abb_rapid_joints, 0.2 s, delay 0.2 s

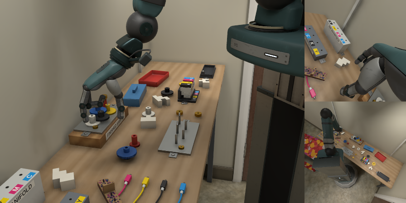R joints 6 35 127 -20 9, 544 -34 175, 2 10 -100, 97 -24 0, 47, tips 15 5 125, 15 89 125, 6 44 74. Torso joints 770. Base. Camera 697 629 499, -37 -84 -40, -91 41 -3
MoveAbsJ [6.4,35.4,127.3,-19.9,9.5], vmax, fine, tool0;
g_MoveTo 46.6;
Set_thumb [14.7,4.8,124.9];
Set_index [14.8,88.9,125.4];
Set_middle [6.2,43.8,74.5];
Set_torso [770.2];
Set_base [0.0,0.0,0.0];

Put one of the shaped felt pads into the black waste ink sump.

MoveAbsJ [6.4,34.6,127.5,-19.2,9.5], vmax, fine, tool0;
g_MoveTo 45.9;
Set_thumb [14.7,4.9,124.9];
Set_index [14.9,89.5,125.9];
Set_middle [6.2,43.9,73.8];
Set_torso [726.8];
